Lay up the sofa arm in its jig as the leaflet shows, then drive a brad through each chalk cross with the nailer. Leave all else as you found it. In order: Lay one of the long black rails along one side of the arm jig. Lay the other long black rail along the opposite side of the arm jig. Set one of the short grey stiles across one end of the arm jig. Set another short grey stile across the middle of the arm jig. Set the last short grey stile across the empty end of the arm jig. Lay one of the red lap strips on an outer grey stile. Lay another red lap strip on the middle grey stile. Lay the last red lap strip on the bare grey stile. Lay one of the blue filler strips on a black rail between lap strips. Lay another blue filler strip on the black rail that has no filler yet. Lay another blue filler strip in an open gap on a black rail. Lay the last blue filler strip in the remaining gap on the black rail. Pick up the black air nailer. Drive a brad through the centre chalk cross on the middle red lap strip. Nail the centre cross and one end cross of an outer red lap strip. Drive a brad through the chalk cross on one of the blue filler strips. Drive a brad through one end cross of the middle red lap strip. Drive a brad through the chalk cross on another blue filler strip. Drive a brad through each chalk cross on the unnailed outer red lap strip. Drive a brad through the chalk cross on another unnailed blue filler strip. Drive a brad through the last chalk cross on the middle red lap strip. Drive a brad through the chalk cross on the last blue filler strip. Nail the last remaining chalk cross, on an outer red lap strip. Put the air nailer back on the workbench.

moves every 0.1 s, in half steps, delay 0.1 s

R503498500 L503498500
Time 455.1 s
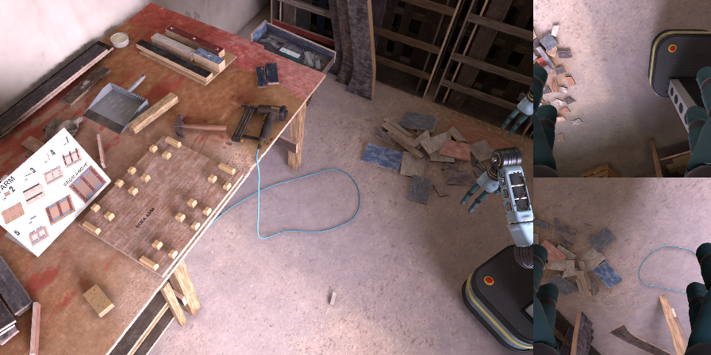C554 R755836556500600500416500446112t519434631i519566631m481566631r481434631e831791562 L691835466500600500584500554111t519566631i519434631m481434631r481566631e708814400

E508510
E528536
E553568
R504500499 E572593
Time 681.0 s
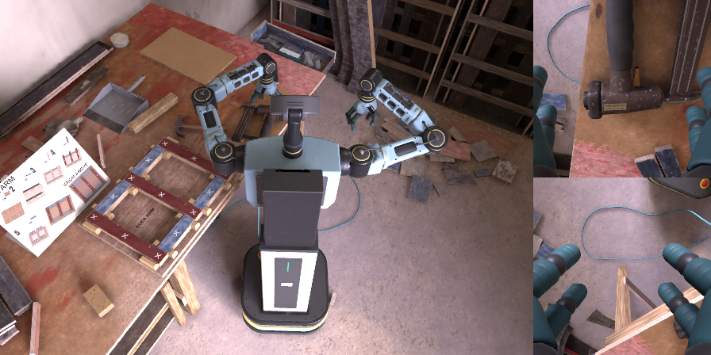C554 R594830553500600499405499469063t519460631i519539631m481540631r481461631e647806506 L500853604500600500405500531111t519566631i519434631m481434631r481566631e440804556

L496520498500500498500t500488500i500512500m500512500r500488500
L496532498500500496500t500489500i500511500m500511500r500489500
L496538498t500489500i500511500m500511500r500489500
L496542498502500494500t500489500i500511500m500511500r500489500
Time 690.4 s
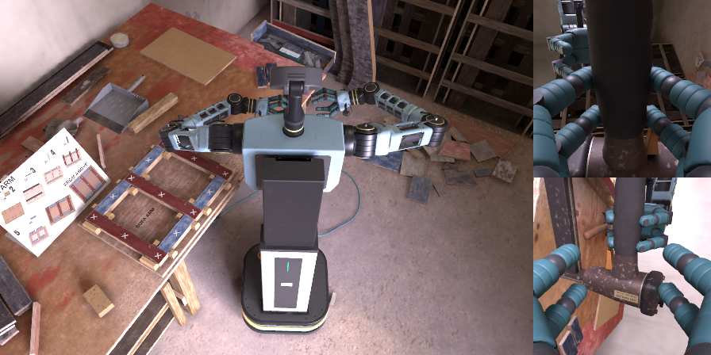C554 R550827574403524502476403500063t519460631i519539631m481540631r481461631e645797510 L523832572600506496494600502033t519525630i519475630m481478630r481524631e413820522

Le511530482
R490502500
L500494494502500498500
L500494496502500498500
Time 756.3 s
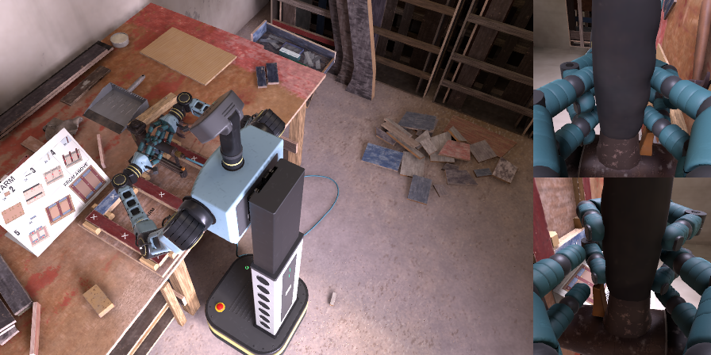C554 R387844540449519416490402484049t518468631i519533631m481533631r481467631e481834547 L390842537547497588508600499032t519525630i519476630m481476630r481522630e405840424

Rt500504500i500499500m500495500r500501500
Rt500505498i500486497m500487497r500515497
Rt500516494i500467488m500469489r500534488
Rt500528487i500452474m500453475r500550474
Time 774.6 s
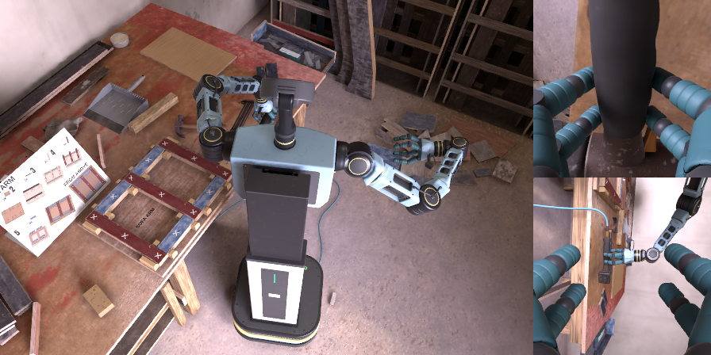C554 R625833519403519514481402503065t518460631i519540631m481540631r481460631e631818451 L500882604514599503405513529032t519525630i519477630m481478630r481524630e447789553

L497536496e516526502
L498524498e514516500
L496516499
L498508498
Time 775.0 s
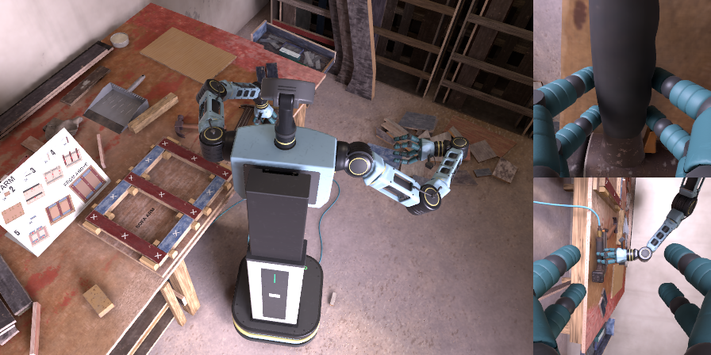C554 R625833519403519514481402502065t518460631i519540631m481540631r481460631e631817451 L500889604514599504405512529032t519525630i519476630m481478630r481524630e449793553

hold
hold
hold
hold
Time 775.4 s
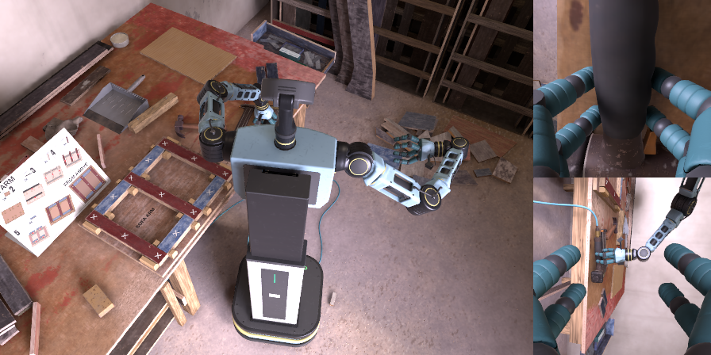C554 R625833519403519514481402502065t518460631i519540631m481540631r481460631e631817451 L500889604513599505405511529032t519525630i519476630m481478630r481524630e449793553

hold
hold
hold
hold
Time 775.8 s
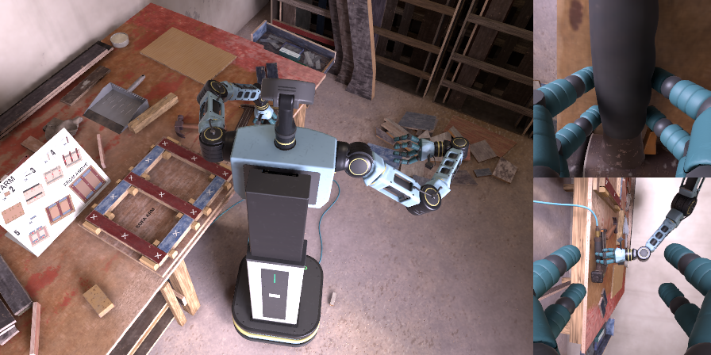C554 R625833519403519514481402502065t518460631i519540631m481540631r481460631e631817451 L500889604513599505405511529032t519525630i519476630m481478630r481524630e449793553

hold
hold
hold
hold
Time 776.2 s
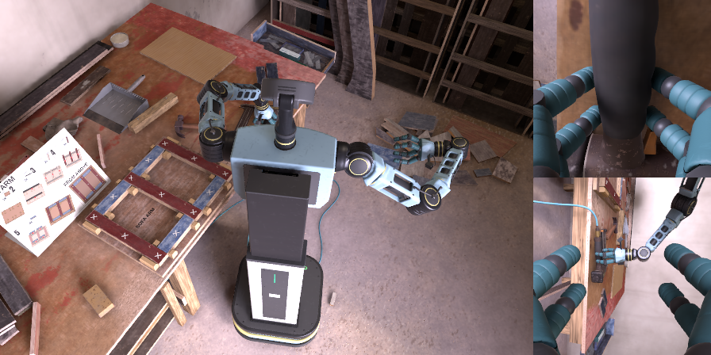C554 R625833519403519514481402502065t518460631i519540631m481540631r481460631e631817451 L500889604513599505405511529032t519525630i519476630m481478630r481524630e449793553

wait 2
L497484496
L497466496
L498432498
L502398500502500498500
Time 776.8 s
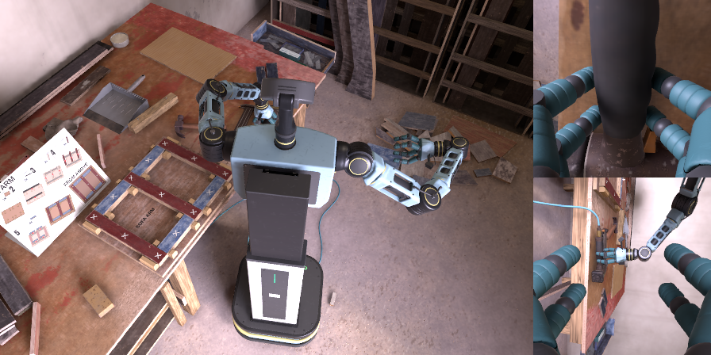C554 R625833519403519514481402503065t518460631i519540631m481540631r481460631e631817451 L500886604514599504405512529032t519525630i519477630m481478630r481524630e448791553

Re503498504 L508372501501494494500e471434498
L518360501502486488500e469426495
L529368504501476480500e473438494
L537384507500470474500e475452492
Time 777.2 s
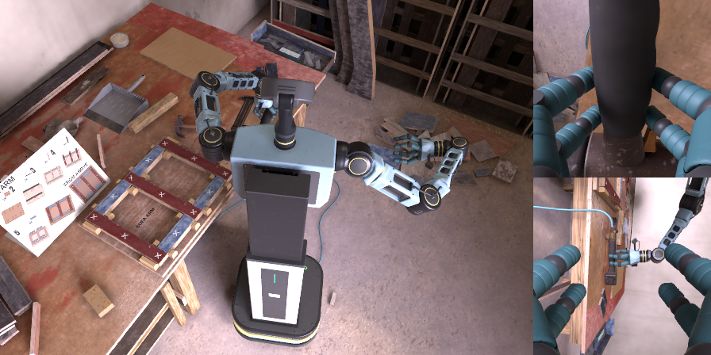C554 R625833519403519514481402502065t518460631i519540631m481540631r481460631e631817451 L502867604520598505404518523032t519525630i519477630m481478630r481524630e442781552

L542398508500466470500e479466493
L546406509501464467500e481472493
L546410509501464467500e483474492
L546412507501464467500e485478494
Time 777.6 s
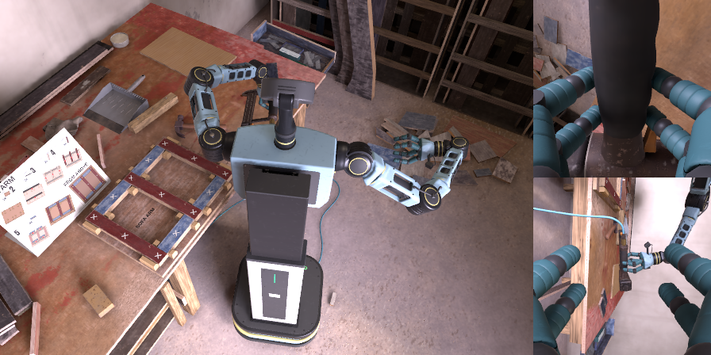C554 R625833519403519514481402503065t518460631i519540631m481540631r481460631e631818451 L510852606536593509407535504032t519525630i519477630m481478630r481524630e438776551

L548412507501464467500e487478494
L548412507501464467500e493478497
L550410507503464467500e497472496
L552410507505464467500e499466494
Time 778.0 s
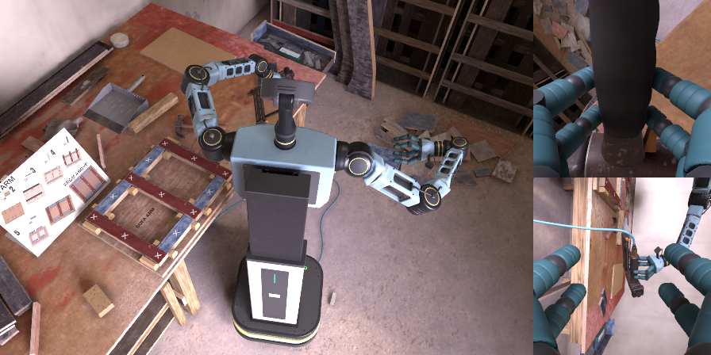C554 R625833519403519514481402503065t518460631i519540631m481540631r481460631e631817451 L519839608550585517416552485032t519525630i519477630m481478630r481524630e436772550

L553410506509464468500e505458493
L557412506513464468500e515452494
L562412507518464469500e529438492
L564414507520466471500i500545471r500451466e545424487
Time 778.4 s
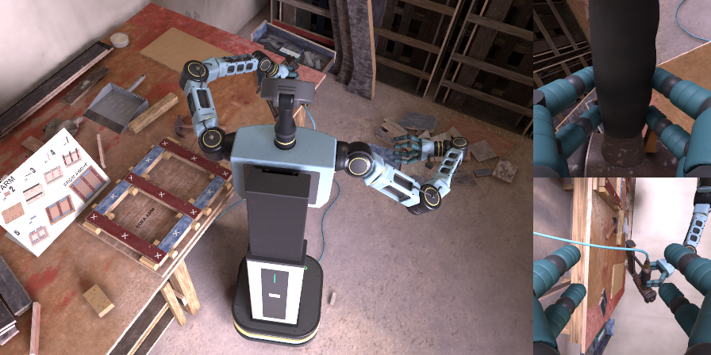C554 R625833519403519514481402503065t518460631i519540631m481540631r481460631e631817451 L529826611560573533432568472032t519525630i519477630m481478630r481525630e437765548

L564416507522466472500e562416485
L566418506525468476500e568426484
L567420504525468476500e556464496
L569420504527470478500e542506510
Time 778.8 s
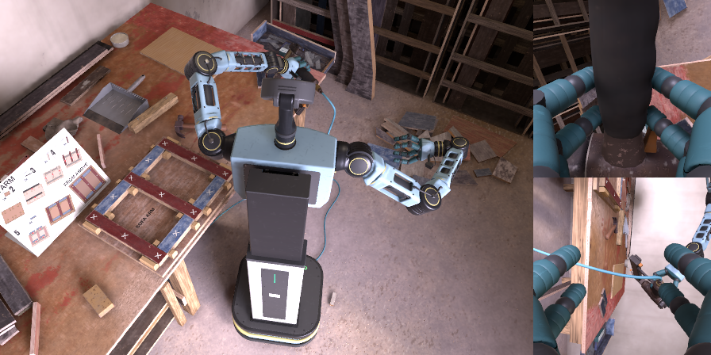C554 R625833519403519514481402503065t518460631i519540631m481540631r481460631e631817451 L541814614561559553449580469032t519525630i519477630m481478630r481525630e446754546

L570420506529468476500e537532521
L568418510533466475500e550538523
L570416510533466475500
L570416510533466475500
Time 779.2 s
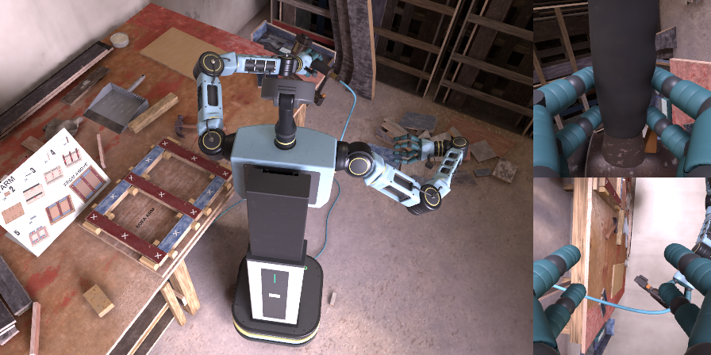C554 R625833519403519514481402503065t518460631i519540631m481540631r481460631e631817451 L553802616557541571466591474032t519525630i519477630m481479630r481525630e452759549

L572416510531466475500
L570418510531466475500
L568418510531466475500e610516492
L568420510531466477500e619518482
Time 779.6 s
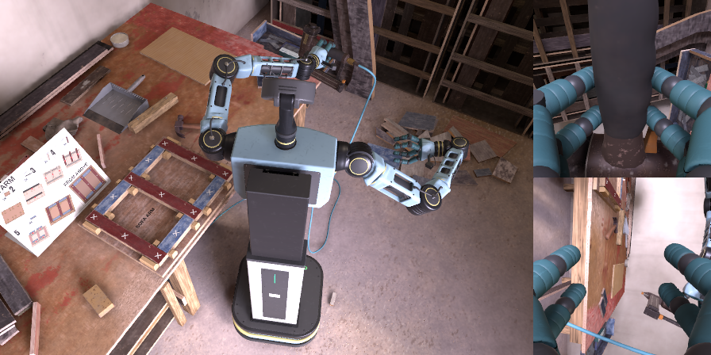C554 R625833519403519514481402503065t518460631i519540631m481540631r481460631e631817451 L565789619546521586484597484032t519525630i519477630m481479630r481525630e467763550

L566424508529466478500e621518472
L560430507527470480500e618524466
L545442503522476485500
L528458500517482491500
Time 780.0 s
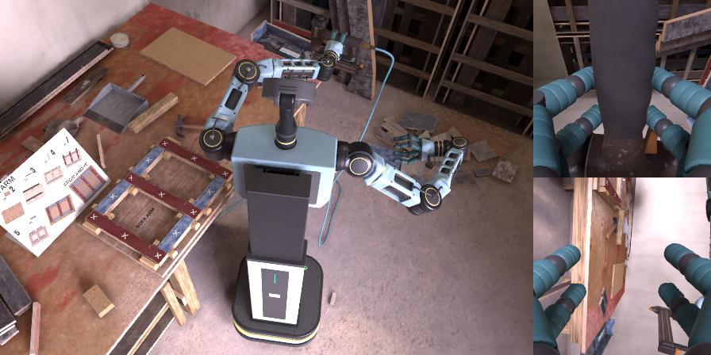C554 R626833519403519514481402503065t518460631i519540631m481540631r481460631e631817450 L576779621533504594498600496032t519525630i519477630m481479630r481525630e485766545

L510472499
L500482498508494499500
hold
hold
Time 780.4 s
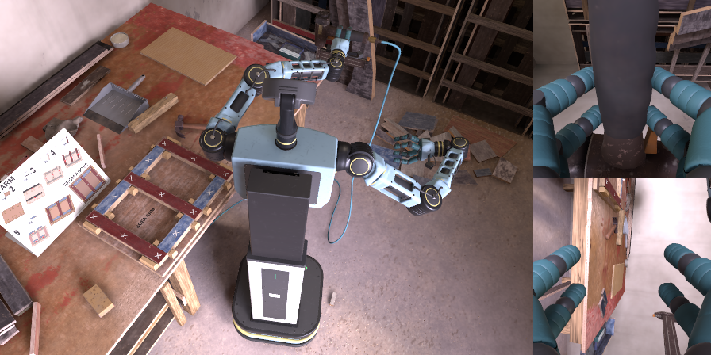C554 R625833519403519514481402503065t518460631i519540631m481540631r481460631e631817450 L578776622529499596501600501032t519525630i519477630m481479630r481525630e489767543

hold
hold
L493492495500500502500
L493492495
